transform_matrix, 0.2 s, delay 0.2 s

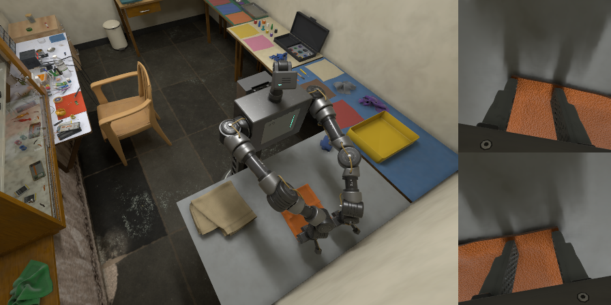R 594 -93 780, -11 1 -99, -7 -100 0, 40. L 616 103 780, -10 1 -99, -7 -100 0, 40. Base. Camera 653 -599 2038, -49 28 -83, 49 87 1
right matrix: 0.992 -0.066 -0.105 0.594 -0.065 -0.998 0.008 -0.093 -0.105 -0.001 -0.994 0.780; gripper: 0.040
left matrix: 0.992 -0.065 -0.104 0.616 -0.065 -0.998 0.006 0.103 -0.104 0.000 -0.995 0.780; gripper: 0.040
base: 0.000 0.000 0.000

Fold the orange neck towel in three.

right matrix: 0.992 -0.066 -0.105 0.594 -0.065 -0.998 0.008 -0.094 -0.105 -0.001 -0.994 0.774
left matrix: 0.992 -0.066 -0.104 0.615 -0.066 -0.998 0.006 0.104 -0.104 0.001 -0.995 0.774
